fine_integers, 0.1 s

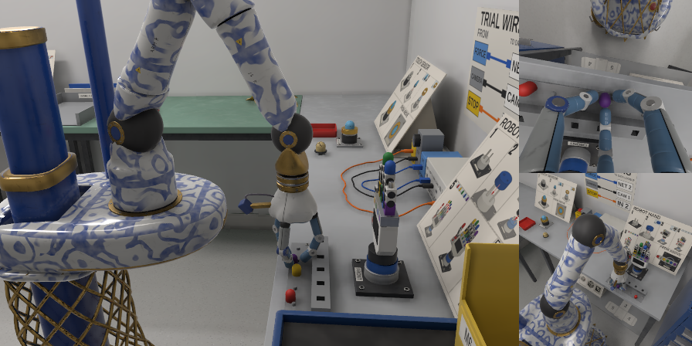R 384 -119 823, 0 0 -100, 40 92 0, 25, tips 0 -21 146, 18 10 146, -17 10 146. Base. Camera 378 -903 1311, -7 93 -37, 100 6 -4
38366,-11885,82257,6333,30728,12,2499,0,-2069,14647,1806,1024,14634,-1744,986,14621,0,0,0

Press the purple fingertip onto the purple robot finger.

38378,-11890,82246,6335,30729,10,1682,0,-1570,14646,1407,825,14634,-1393,785,14618,7,1,0
